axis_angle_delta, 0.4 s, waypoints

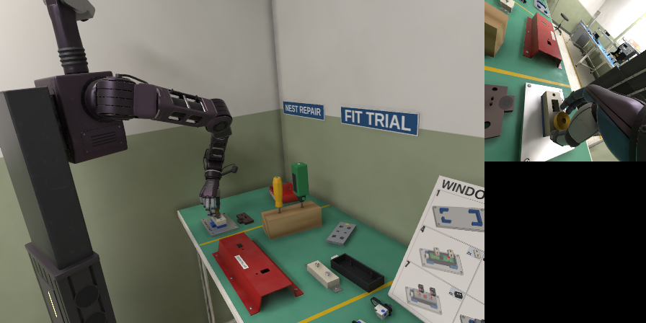R 392 -80 53, 1 1 -100, -90 -43 -1, 38, tips 13 14 105, 20 65 105, 5 65 106, -8 34 56, -19 34 49. Base. Camera -308 -937 549, 68 67 -28, 67 -73 -11

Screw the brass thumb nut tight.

position: -0.1 0.2 0.0; rotation: 0.00 0.00 1.00 53.5; thumb: 0.0 0.0 0.0; index: 0.0 0.0 0.0; middle: 0.0 0.1 0.0; ring: 0.0 0.0 0.0; little: 0.0 0.0 0.0
base: 0.0 0.0 0.0
